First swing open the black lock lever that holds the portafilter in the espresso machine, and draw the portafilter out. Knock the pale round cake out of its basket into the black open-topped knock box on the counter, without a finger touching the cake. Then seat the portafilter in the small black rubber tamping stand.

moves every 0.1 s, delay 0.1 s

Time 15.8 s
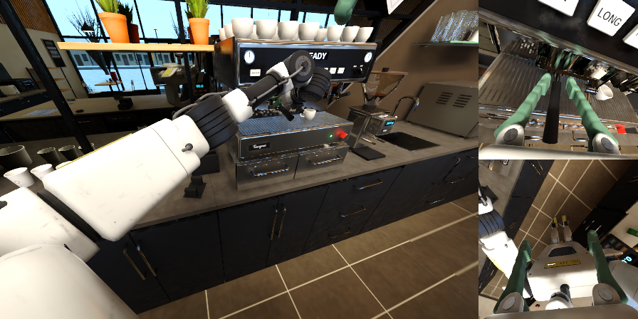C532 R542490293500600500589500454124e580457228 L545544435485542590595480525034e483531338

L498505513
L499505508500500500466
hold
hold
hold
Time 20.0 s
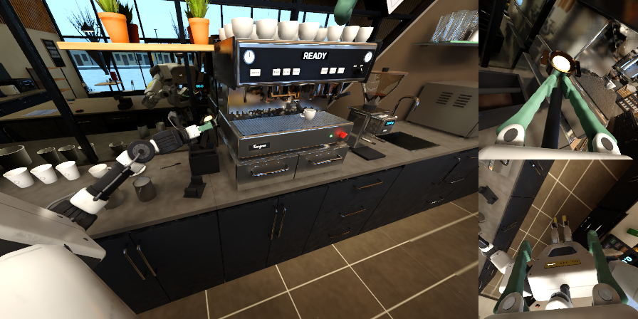C532 R542490293500600500589500454124e580457228 L461573436544511589581451466011e379596314

L485540529497500493500
L488536526497499494500e516512502
L490527521497499495500
L494519513498499496500
L497508506
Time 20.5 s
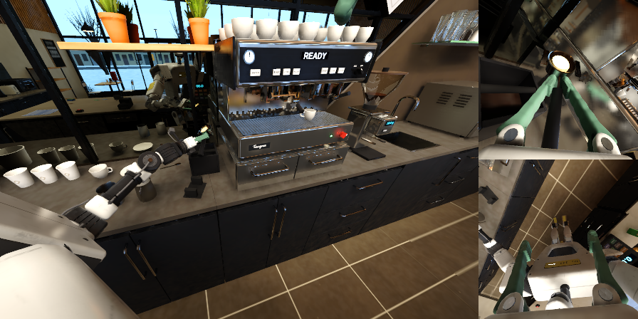C532 R542491293500600500589500454124e580457228 L453592450546510588574441468011e385602314

L500502502499500499500
L501499500
L501499499500500500500
hold
hold
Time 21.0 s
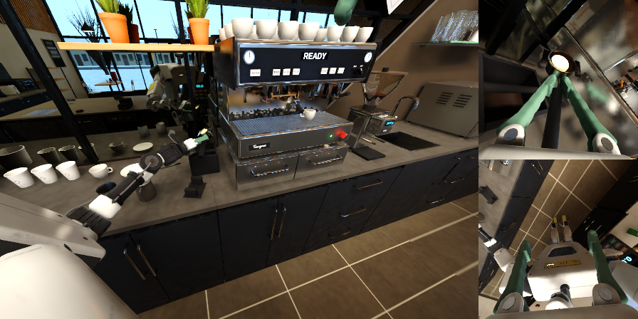C532 R542491293500600500589500454124e580457228 L452595452546510588573439469011e387602315

hold
hold
L500497499
hold
hold
hold
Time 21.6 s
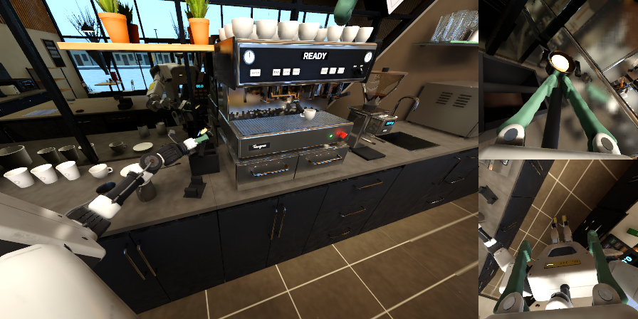C532 R542491293500600500589500454124e580457228 L452595452546510588573439469011e387602315

L499499497494498487500
L498499495487497474500
L498499493481495463500
L497498493477494456500e524523492
L498499494476494452500
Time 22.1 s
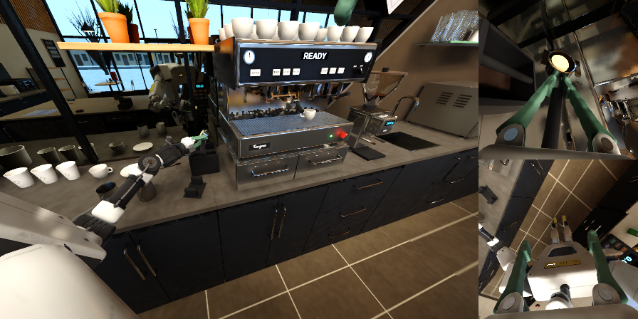C532 R542491293500600500589500454124e580457228 L451595450545511589542410490011e390607313

L499500498476495450500
L500499500476495450500
L500499500475494451500e537514501
L500498500475494451500
L501498500475494450500
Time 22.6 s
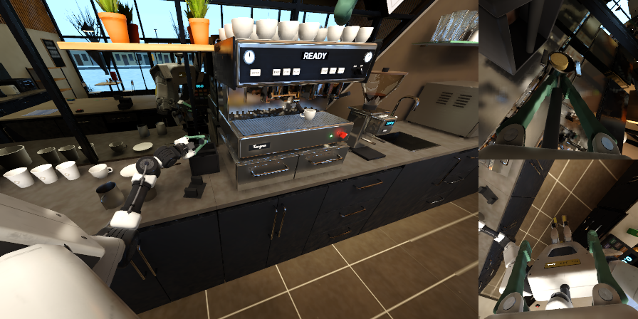C532 R542491293500600500589500454124e580457228 L451595449545511589454418533011e407617311

L500499500475494450500
L498501501477495453500e537503505
L491507505481496462500
L483512509486497473500
L479514511491498483500
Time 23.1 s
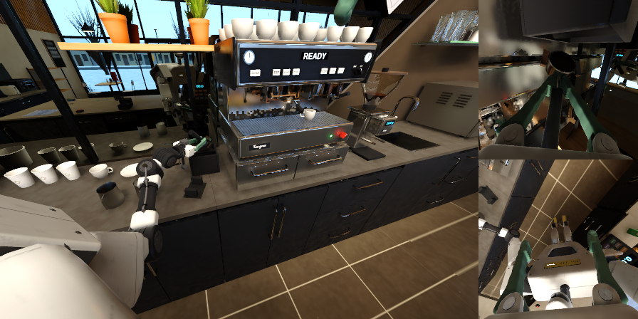C532 R542491293500600500589500454124e580457228 L448597451545510589411494546011e425619314

L481513510495498489500
L489511505497499495500
L496510501
L500509499500500500500
L501508499
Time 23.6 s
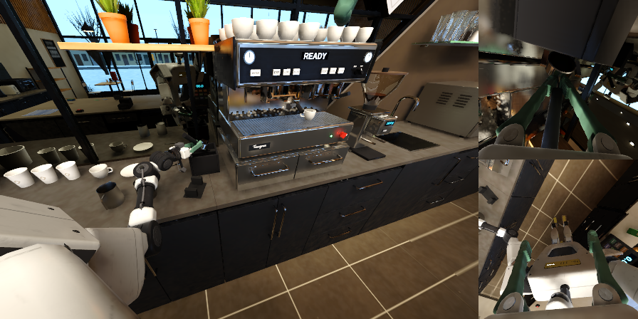C532 R542491293500600500589500454124e580457228 L442604454545511589411510544011e424618316

L501506500
hold
hold
hold
L501495501
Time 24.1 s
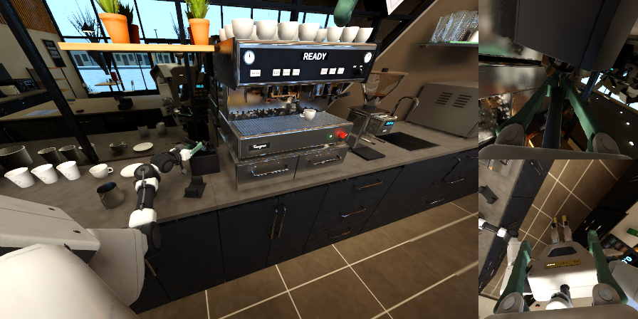C532 R542491294500600500589500454124e580457229 L442605454545510589411510544010e424618315

L502487500500499502500
L503475499503500505500
L504470497506501511500
L505476496513503524500e487497501
L507485495520505537500e480499496
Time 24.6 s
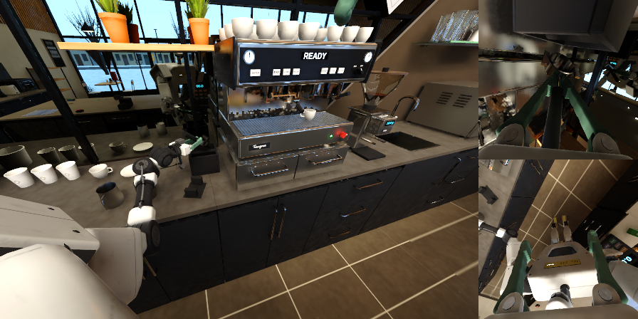C532 R542491293500600500589500454124e580457228 L443596453544511589411496545010e423617316

L508492495524505546500
L509494495525506549500
L509496494526506551500
L509495494526506551500e467493495
L508496492525507549500e468490496
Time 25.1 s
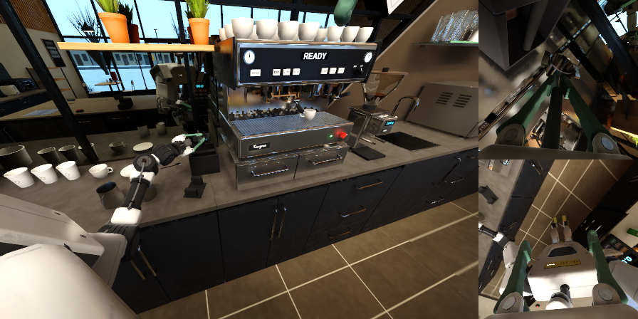C532 R542491293500600500589500454124e580457228 L448593451544510589458415531010e408616313

L507497491524509547500e465485498
L503500487521514541500e459477499
L498505483517519535500e457471501
L495507480514523530500
L494509478512524528500
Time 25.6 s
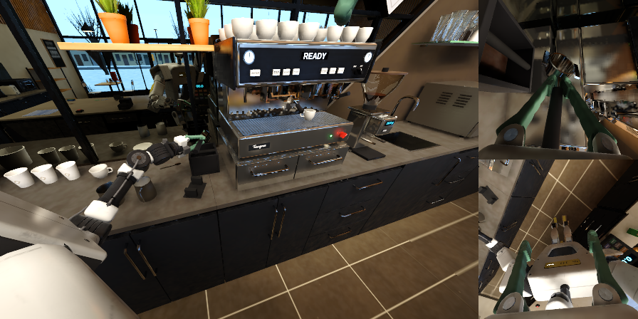C532 R542491293500600500589500454124e580457228 L450594444558514581534406492010e388606312

L492508477513525526500
L493508477514526524500
L493509477515527522500
L492510478515527521500
L491509482514523516500
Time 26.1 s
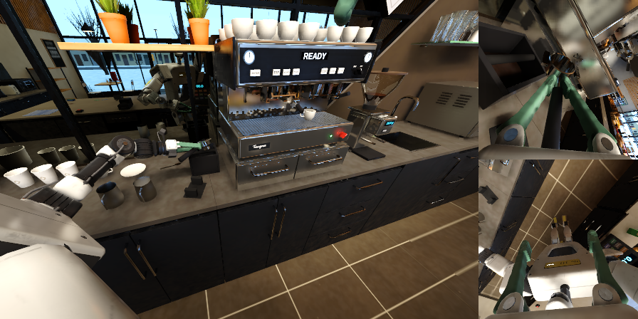C532 R542491293500600500589500454124e580457228 L446599432581528552556436447010e372585316

L493507486512519512500e504474518
L495507487511518511500e510478520
L497505489509515508500
L497504492506511505500
L498503494504509504500
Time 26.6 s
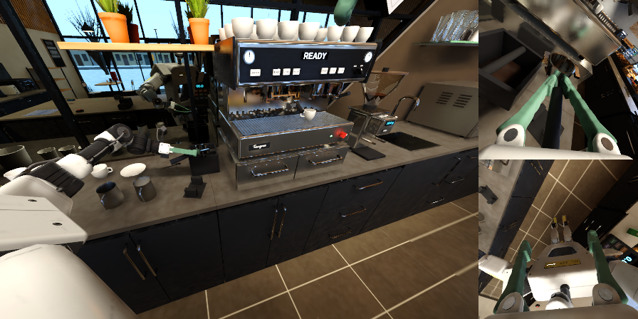C532 R542491293500600500589500454124e580457228 L443604424588537529543461418010e374568327

L497504494503508504500
L498504494504508504500
L498504494504509504500
L499504494504509503500
L499504494503508503500
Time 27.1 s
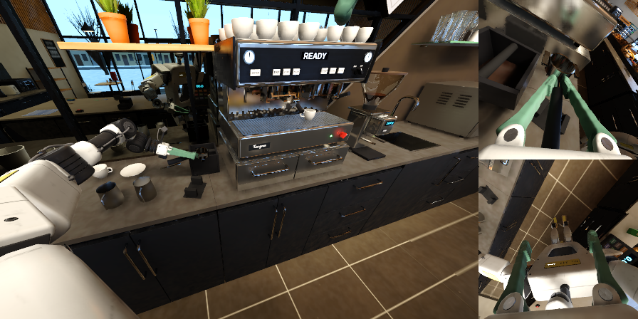C532 R542490293500600500589500454124e580457228 L442606422589541519533469411010e380562333

L499506493502507503500
L499505494501506503500
L496504495501506502500
L496503496501506502500
L497504496501506502500
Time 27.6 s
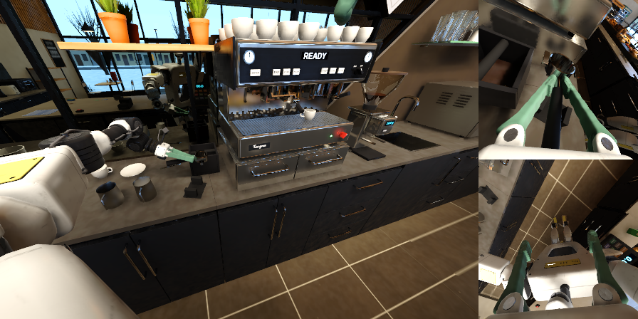C532 R542490293500600500589500454124e580457228 L440609419589544509522474406010e388553339

L497505495500506502500
L497505494500505502500
L497505494501505502500
L497505494501506502500
L497505495501506502500
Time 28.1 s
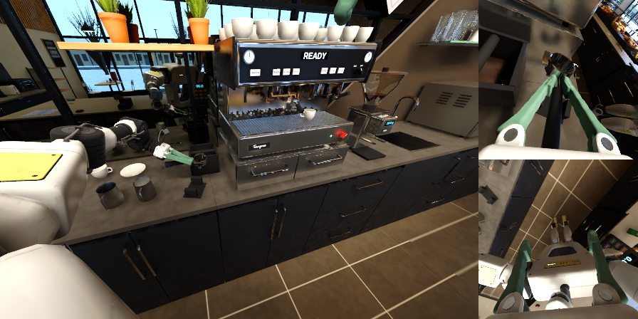C532 R542490293500600500589500454124e580457228 L439612416588547500513475404010e392550342

L498504495501506502500
L494510491500508503500e506500502
L488522482499512504500e510507504
L486528478498513504500e511513503
L488524483e503512500
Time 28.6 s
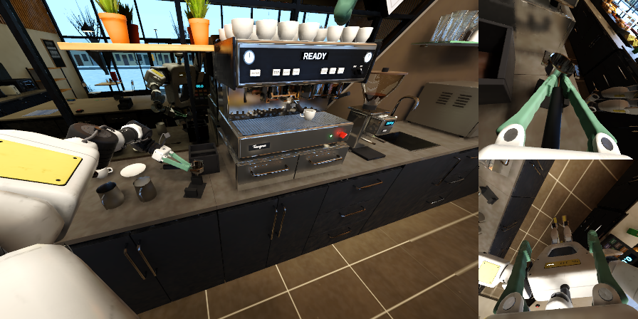C532 R542491293500600500589500454124e580457229 L434621409583552483496475403010e398552344

L494512492500502501500e497505498
L496506495
hold
L501498500
hold
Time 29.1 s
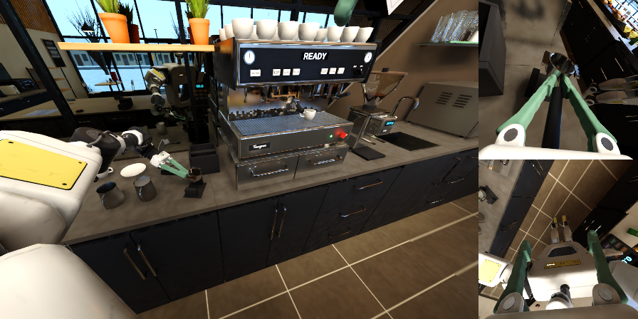C532 R542491293500600500589500454124e580457228 L433624407583553481494475403010e397553344

L500501500500500499500
L499505501500499499500
L499511501499498498500
L499519501499498498500
L500524500500498499500
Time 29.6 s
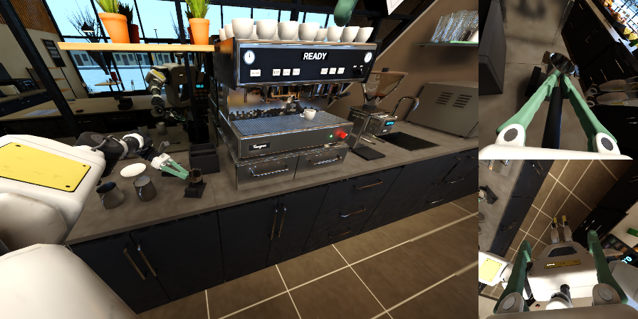C532 R542491294500600500589500454124e580457228 L433628407584551482495474404010e398557344

L500523500
L501519501
L501515500
L501513500
L501512500
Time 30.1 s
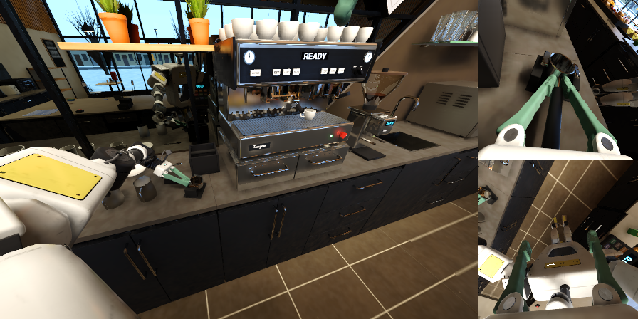C532 R542491293500600500589500454124e580457228 L433639407584551483496474404010e402568343

L501511499e501510498
L501510500e497504498
L500507501e497501499
hold
hold
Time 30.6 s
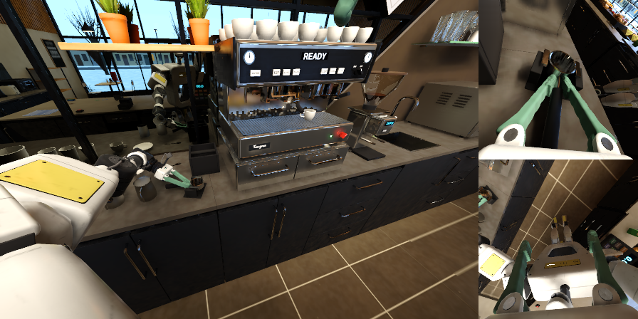C532 R542491294500600500589500454124e580457229 L434643407586549483496474404010e403573342

hold
hold
L500502501500500502525
L500501501e491490500
L499499501
